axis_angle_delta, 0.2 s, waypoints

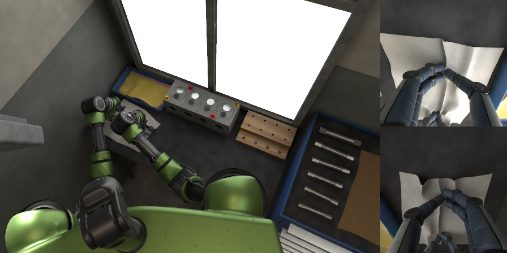R 574 77 22, 3 4 -100, -82 58 -1, 0, tips 0 -6 146, 12 6 147, -12 6 147. L 670 182 15, 0 0 -100, 77 -64 0, 0, tips 0 9 143, 12 -6 144, -12 -4 145. Base. Camera -48 -148 1247, 44 0 -90, -15 -99 -7

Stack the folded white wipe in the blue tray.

right position: 0.0 0.0 0.1; rotation: -0.22 -0.59 0.78 0.1; thumb: 0.0 1.6 -0.9; index: 0.0 -1.2 -0.6; middle: 0.0 -1.3 -0.7
left position: 0.1 0.0 0.1; rotation: -0.16 -0.78 0.60 0.1; thumb: 0.0 -0.8 -0.3; index: 0.0 0.6 -0.2; middle: 0.0 1.0 -0.3
base: 0.0 0.0 0.0
